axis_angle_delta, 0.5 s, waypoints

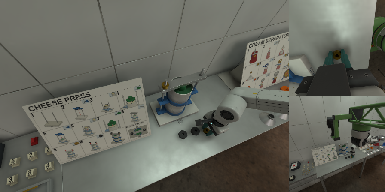R 616 -204 13, 0 0 -100, -100 1 0, 27. Base. Camera 508 169 668, 52 -20 -83, -36 -93 0

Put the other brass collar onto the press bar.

position: 0.8 0.0 4.1; rotation: 0.84 -0.42 -0.34 0.1; gripper: 0.0
base: 0.0 0.0 0.0
